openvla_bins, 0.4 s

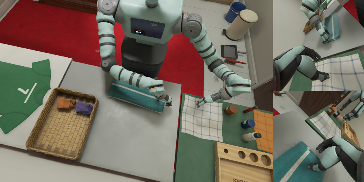R 162 69 915, -18 38 91, 94 34 4, 46, tips 13 10 105, 18 69 105, 4 68 106. L 373 68 829, -6 43 90, 95 -26 19, 50, tips 12 -8 105, 18 -70 105, 4 -71 105. Base. Camera 883, 6 -42 -91

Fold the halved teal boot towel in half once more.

124 134 143 127 131 131 146 128 128 128 128 128 128 128 128 128 128 128 128 128 128 128 158 128 128 128 128 128 128 128 128 128 128 128 128
